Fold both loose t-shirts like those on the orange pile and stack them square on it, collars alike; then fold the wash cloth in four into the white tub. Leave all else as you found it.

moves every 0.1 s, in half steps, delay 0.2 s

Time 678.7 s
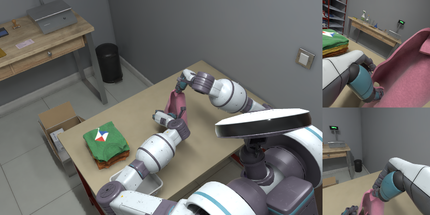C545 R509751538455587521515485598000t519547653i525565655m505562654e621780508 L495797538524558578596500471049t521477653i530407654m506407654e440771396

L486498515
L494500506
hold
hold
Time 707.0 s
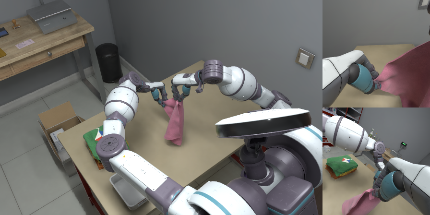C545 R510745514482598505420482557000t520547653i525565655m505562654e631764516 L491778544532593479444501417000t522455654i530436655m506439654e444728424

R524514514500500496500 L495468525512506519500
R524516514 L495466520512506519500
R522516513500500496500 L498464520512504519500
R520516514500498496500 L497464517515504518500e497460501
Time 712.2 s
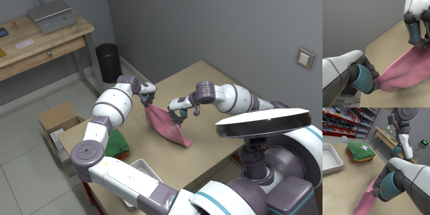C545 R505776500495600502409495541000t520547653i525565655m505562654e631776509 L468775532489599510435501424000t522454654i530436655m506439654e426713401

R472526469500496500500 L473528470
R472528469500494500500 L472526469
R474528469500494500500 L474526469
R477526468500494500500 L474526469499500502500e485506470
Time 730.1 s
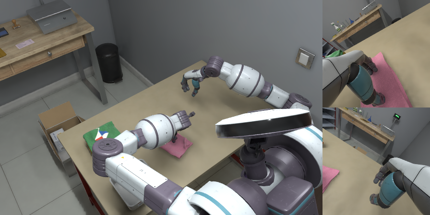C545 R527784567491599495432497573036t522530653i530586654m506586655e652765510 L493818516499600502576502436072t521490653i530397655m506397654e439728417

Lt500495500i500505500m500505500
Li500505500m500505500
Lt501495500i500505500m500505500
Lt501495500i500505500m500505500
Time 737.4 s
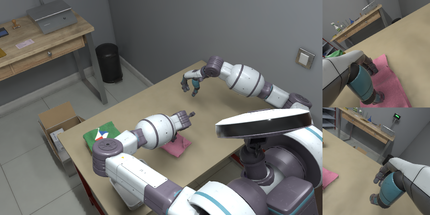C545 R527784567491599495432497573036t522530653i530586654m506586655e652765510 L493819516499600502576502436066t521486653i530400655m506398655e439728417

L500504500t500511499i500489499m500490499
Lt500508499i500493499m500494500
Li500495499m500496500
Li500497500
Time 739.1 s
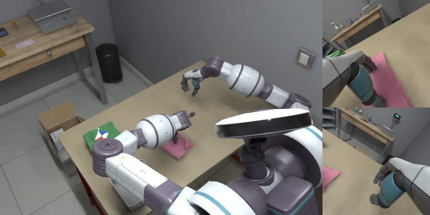C545 R527784567491599495432497573036t522530653i530586654m506586655e652765510 L493818516499600502576502436092t522498653i530386655m505385655e438728417

L500488500t500492500i500503500m500502499
L500488500t500486500i500507500m500504500
Lt499502499i500499499m500499500
Lm500499500
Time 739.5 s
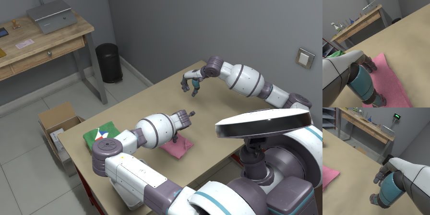C545 R527784567491599495432497573036t522530653i530586654m506586655e652765510 L493817516499600502576502436085t522493654i530389655m506387654e438727417

Lm500498500
Lt500504500i500498500
L500498500t500494500i500505500m500504500
L500496500500502500500t501490500i500509500m500507500
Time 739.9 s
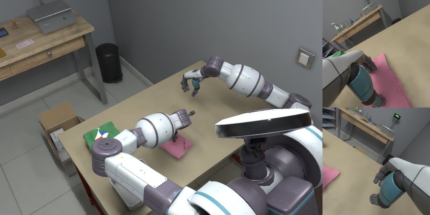C545 R527784567491599495432497573036t522530653i530586654m506586655e652765510 L493816516499600502576502436089t521496653i530387654m506387654e438727417

L500496500500504500500t500487500i500512500m500510500
L503498499t500488500i500511500m500511500
L504498498t500489500i500511500m500511500
L504498498i500505500m500511500
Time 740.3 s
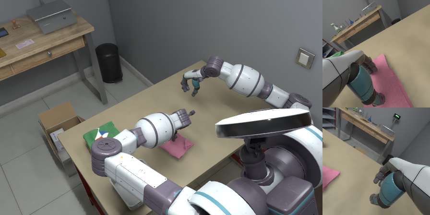C545 R527784567491599495432497573036t522530653i530586654m506586655e652765510 L493816516499600502575502434069t521486653i530397654m506395654e438727416

L503500499t500498500i500505500m500505500
L503500499t500499500i500503500m500504500
L504500498i500502500m500501500e502494504
L504500498t500491499i500506499m500504499
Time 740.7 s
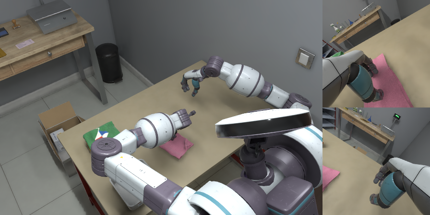C545 R527784567491599495432497573036t522530653i530586654m506586655e652765510 L494815516499600502575502434051t522478653i530406654m506406654e438727417

Lt500499500i500501500m500501500
Lt500496500i500503500m500502500
L500502500t500503501i500498501m500499501
L500508500
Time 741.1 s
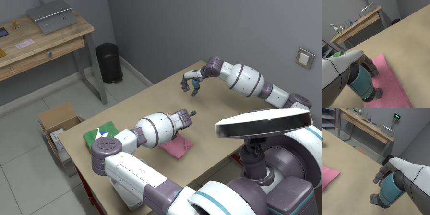C545 R527784567491599495432497573036t522530653i530586654m506586655e652765510 L494815515499600502575502434044t522474653i530410654m506409654e438726417

L500512500
L500514500m500499500
L500514500
L500512500
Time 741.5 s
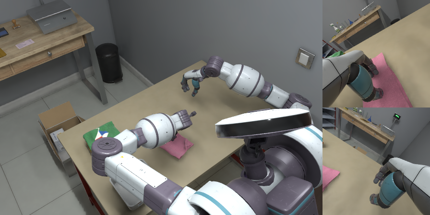C545 R527784567491599495432497573036t522530653i530586654m506586655e652765510 L494817515499600502575502434047t521476654i530408655m506408655e438727417

hold
L500504500i500499500
hold
Lt500501500
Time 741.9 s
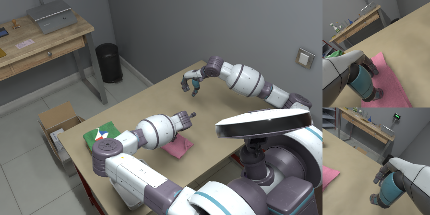C545 R527784567491599495432497573036t522530653i530586654m506586655e652764510 L494818515499600502575502434048t521476653i530408655m506408655e438728417

hold
Lt500496500i500504500m500503500
Lt500494500i500506500m500505500
Lm500505500
Lt500495500i500506500m500505500
Lt500495500i500506500m500505500
Lt500495500i500506500m500505500
Lt500494500i500506500m500505500
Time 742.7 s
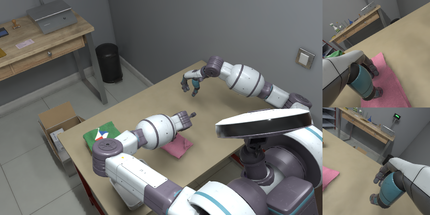C545 R527784567491599495432497573036t522530653i530586654m506586655e652765510 L494818515499600502575502434036t521471654i530415655m506414654e438728417

Lt500494500i500506500m500505500
Lt500494500i500507500m500505500
Lt500494499i500507499m500505500
Lt500493499i500507499m500505500
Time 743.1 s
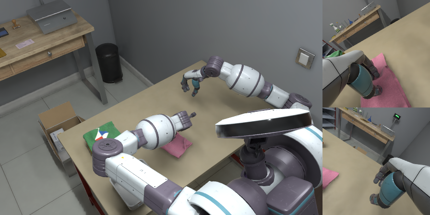C545 R527784567491599495432497573036t522530653i530586654m506586655e652765510 L494818515499600502575502434022t521465654i530422655m506421654e438728417

Li500507499m500505500
Lt500495500i500505500m500505500
Lt500495500i500505500m500505500
Lt500494500i500506500m500505500
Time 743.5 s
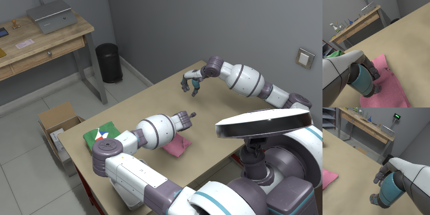C545 R527784567491599495432497573036t522530653i530586654m506586655e652765510 L494818516499600502575502434013t521460653i530429655m506426655e438728417

Lt500498499i500507499m500506499
Lm500506499
L501506498i500502499m500506500
Lm500505500
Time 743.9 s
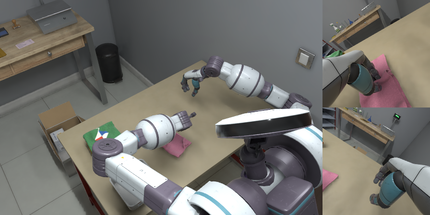C545 R527784567491599495432497573036t522530653i530586654m506586655e652765510 L494818516499600502575502434009t521461654i530432656m506431655e438728417

Lm500506499
Lt500495499i500504499m500502499
Lt501490498i500507498m500503498
Lt501486497i500510497m500504498
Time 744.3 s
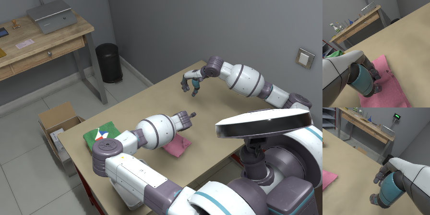C545 R527784567491599495432497573036t522530653i530586654m506586655e652765510 L494818515499600502575502434008t521462654i530432655m506435655e438728417

Lt501484496i500510497m500505498
hold
Lt501485496i499510497
Lt501483495i499510496m501506497
L500500500t501482495i499511496
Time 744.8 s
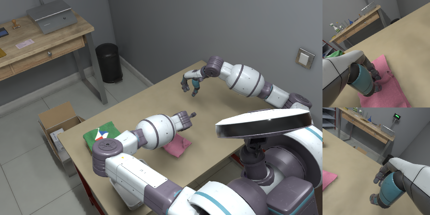C545 R527784567491599495432497573036t522530653i530586654m506586655e652765510 L494818515499600502575502434005t522460654i530434655m505435655e438728417

L501494498m501507497
L501488498
L500482500i499511496e499484502
L500472500t501482495
L500466500i499511496
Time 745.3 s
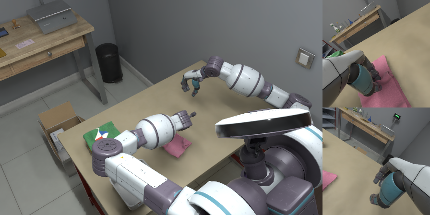C545 R527784567491599495432497573036t522530653i530586654m506586655e652765510 L494817515499600502575502434004t522460654i530435655m506435655e438727417

L500464500
L500464500
L500464500i499512496e497474498
L500466500
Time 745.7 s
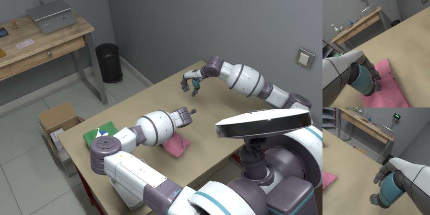C545 R527784567491599495432497573036t522530653i530586654m506586655e652765510 L494809515499600502575502434004t522460654i530435655m506435655e437723416

L499470502t501481495
L500480500m501507497
hold
Lt501480494i500512495m500508497
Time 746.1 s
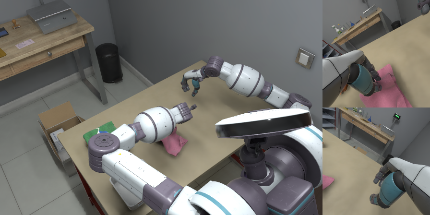C545 R527784567491599495432497573036t522530653i530586654m506586655e652765510 L494803515499600502575502434004t521460654i529436655m506435655e437719416

hold
hold
Lm501508496
hold
